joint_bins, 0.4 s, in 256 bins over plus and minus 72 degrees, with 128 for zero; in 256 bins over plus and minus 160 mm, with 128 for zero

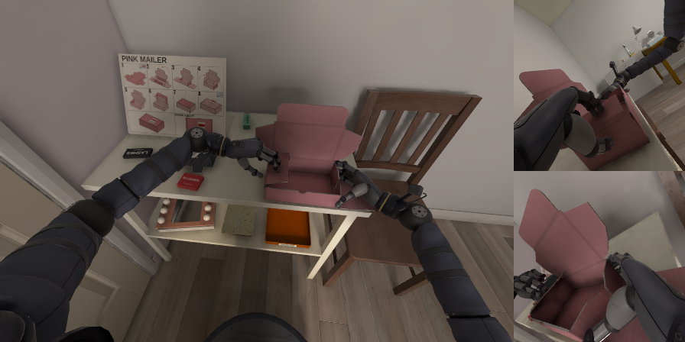R joints 8 34 -8 94 110 -44 5, 544 -179 800, 3 98 -19, 100 -1 9, 96, tips 16 -33 110, 21 126 110, 4 126 111, -13 121 112, -28 118 92. L joints 51 32 -52 82 125 -60 -72, 538 19 836, -2 -63 -77, 2 77 -63, 45, tips 15 -17 124, 24 -77 125, 6 -76 125, -10 -41 66, -21 -39 60. Torso joints 561. Base. Head 6 47. Camera 128 9 1272, 68 7 -73, 10 -99 0

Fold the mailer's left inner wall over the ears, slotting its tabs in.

128 128 128 128 128 128 128 255 128 128 128 128 128 128 128 128 128 128 128 128 128 128 128 150 125 105 131 103 128 157 122 128 128 128 128 128 128 128 128 128 128 128 128 128 128 128 128 128 128 128 128 128
